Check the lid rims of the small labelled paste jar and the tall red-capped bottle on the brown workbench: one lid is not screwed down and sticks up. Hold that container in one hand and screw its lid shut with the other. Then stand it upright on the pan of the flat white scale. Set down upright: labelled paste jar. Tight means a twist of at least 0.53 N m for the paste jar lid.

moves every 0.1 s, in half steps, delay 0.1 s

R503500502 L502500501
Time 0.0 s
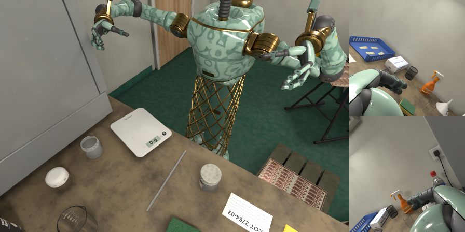C546 R449563397576520439438499422081t513490603i518589604m503590605e453568491 L560563351404525484479481596081t513510603i518411604m503411605e630592390

hold
R500500503 Le504494505
hold
L503504500e506494512
L502514487497502500500
L502532470497504500500
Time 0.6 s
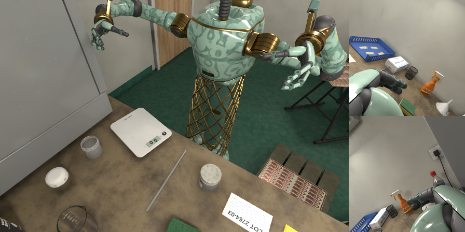C546 R449563397576520439438499422081t513490603i518589604m503590605e453568491 L560564351404525484479481596081t513510603i518411604m503411605e631591391

L501552454496506499500
L499570443494508498500
L493588444493510500500
L486600454493510500500
L478606472493510500500
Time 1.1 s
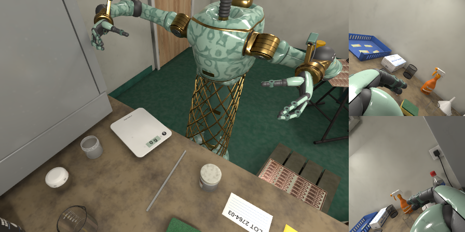C546 R449563397576520439438499422081t513490603i518589604m503590605e453568491 L558580338404524490486485598081t513510603i518411604m503411605e633596397

L474610484491510499500
L475608480491512499500
L479606468492512497500
L484606457492510497500
L486602454493510500500
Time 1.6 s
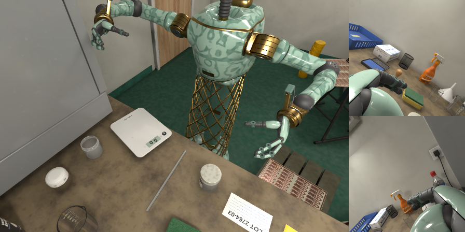C546 R449563398576520439438499422081t513490603i518589604m503590605e453568491 L551610330403525499497493600081t513510603i518411604m503411605e631593392

L488590458493510500500
Re500498497 L491572464494506498500e414476413
L492550477496504499500
L494530488497502500500
L498512496
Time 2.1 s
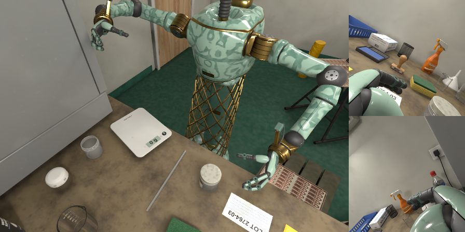C546 R449564397576520439438499422081t513490603i518589604m503590605e453568491 L548633319403526506506499600081t513510603i518411604m503411605e613583368

L500502503498500499500
hold
hold
hold
hold
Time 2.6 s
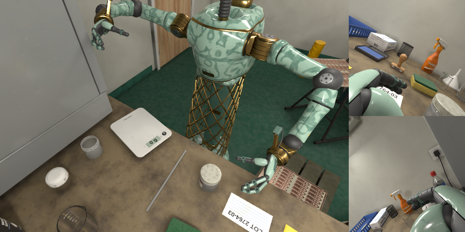C546 R449563397576520439438499422081t513490603i518589604m503590605e453568492 L547635319404526506506500600081t513510603i518411604m503411605e611584366

L500498503
hold
L502498504
hold
hold
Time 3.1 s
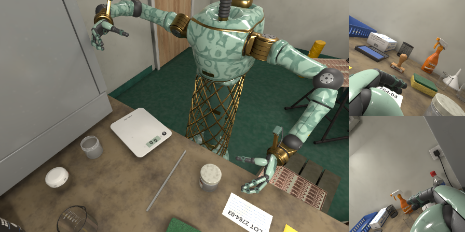C546 R449563397576520439438499422081t513490603i518589604m503590605e453568492 L547635319404526506506500600081t513510603i518411604m503411605e611584367

L484508498t500499501i500501501m500502500
L463518496t500495501i500503501
L446528494t500475504i499517504m500510501
L434532493t500493502i500503501m500502500
R502500504 L435530498t500504499i500497499m500501500
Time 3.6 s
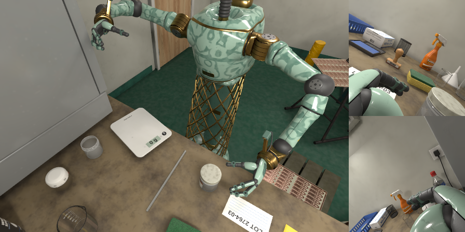C546 R449563397576520439438499422081t513490603i518589604m503590605e453568491 L538640317404526506506500600066t513497606i517421607m503416606e604586363

L443522504m500498499
L457514506
L468510504
L483504503
hold
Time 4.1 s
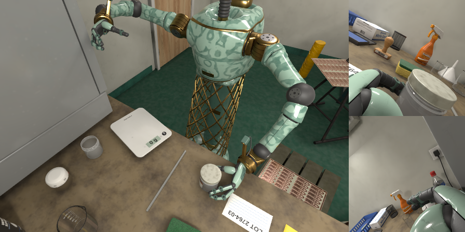C546 R449563397576520439438499422081t513490603i518589604m503590605e453569492 L525645317404526506506500600077t513506604i517418606m503415605e592592360

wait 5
L503500502
hold
hold
R514504498502494504500t500504501i500496501m500496500 Lt500495500i500499499m500505500
R526508494506484509500m500495500 Lt500487500i500507499m500513500
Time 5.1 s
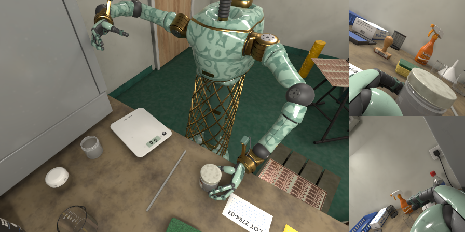C546 R449563397576520439438499422081t513490603i518589604m503590605e453569492 L525645317404526506506500600077t513506604i517417606m503415605e591592360

R540516489509474511500t500504501i500496501m500495500 Lt500488500m500513500
R550522484513468516500t500506501i500497501m500499500 Lt500489500i500505498m500512500
R558526484515462520500t500501500i500499500m500499500 Lt500493500i500507499m500505500
R561528487515458520500 Lt500501500i500511500m500499500
R561530489515458520500 Lt500499500i500505500m500501500
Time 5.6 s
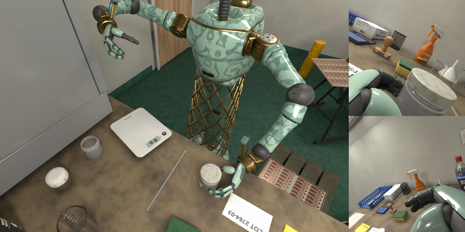C546 R462570394586538467464501407075t513496605i518583606m503585605e452562483 L525645317404526506506500600055t513495604i517427605m504427605e591592360

R558532494516458523500 Lt500485499i500506500m500505499
R554532499516458523500 Lt501470496i500512499m500509499
R550532501514458522500 L499496504t502463492i500519497m500511498
R544532497510458524500 L495486511500504500500t502465493i500520497
R536532491500460527500 L488472521500508500500i499522497m500513498
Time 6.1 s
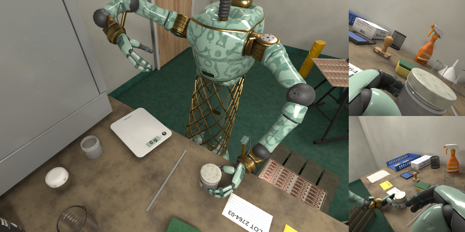C546 R477580393581558509503511401076t513495604i518584605m503584605e453556468 L525644318404526506507500600052t512493604i518428605m503428605e591592360

R525532486488464528500 L476460537500512500500t504466492
R517532480478468528500 L463454552500518500500
R512532476473470528500 L452462569499524502500
R508530474470470528500 L445476579499528502500
R508530471470470528500 L440488582500532500500e470500494
